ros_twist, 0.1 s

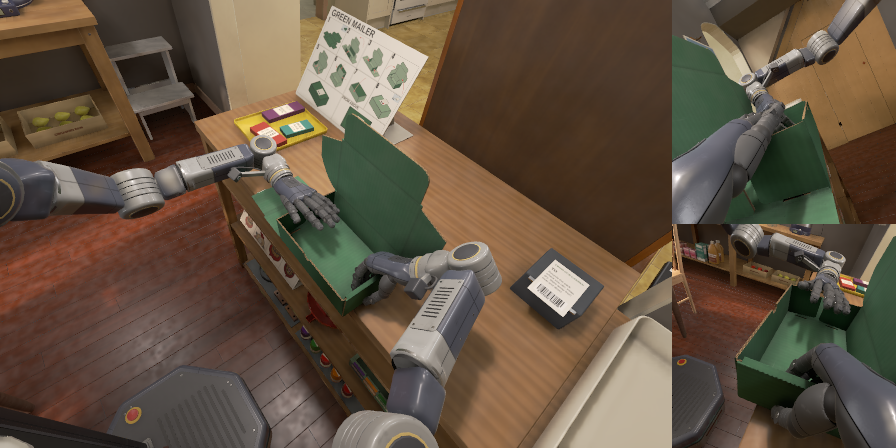R 527 -127 886, -41 5 -91, 2 100 5, 11, tips 12 34 125, 20 60 125, 4 59 124, -12 59 120, -28 62 109. L 523 82 877, -15 -66 -74, -14 75 -64, 28, tips 56 -104 74, 27 -141 100, 4 -153 102, -17 -145 98, -40 -123 85. Base. Camera 262 -302 1485, 44 46 -77, 78 -62 7

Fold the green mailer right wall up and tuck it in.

right_twist: {linear: {x: 0.024, y: 0.012, z: 0.057}, angular: {x: 0.04, y: -0.27, z: 0.08}}
right_gripper: {position: 0.000}
right_thumb: {thumb_x: 0.000, thumb_y: 0.000, thumb_z: 0.000}
right_index: {index_x: 0.000, index_y: 0.000, index_z: 0.000}
right_middle: {middle_x: -0.001, middle_y: -0.013, middle_z: -0.005}
right_ring: {ring_x: 0.000, ring_y: 0.000, ring_z: 0.000}
right_little: {little_x: 0.000, little_y: 0.000, little_z: 0.000}
left_twist: {linear: {x: 0.000, y: 0.000, z: 0.000}, angular: {x: 0.00, y: 0.00, z: 0.00}}
left_gripper: {position: 0.028}
left_thumb: {thumb_x: -0.026, thumb_y: -0.002, thumb_z: -0.002}
left_index: {index_x: 0.000, index_y: 0.000, index_z: 0.000}
left_middle: {middle_x: 0.000, middle_y: 0.000, middle_z: 0.000}
left_ring: {ring_x: 0.000, ring_y: 0.000, ring_z: 0.000}
left_little: {little_x: 0.000, little_y: 0.000, little_z: 0.000}
cmd_vel: {linear: {x: 0.000, y: 0.000}, angular: {z: 0.00}}
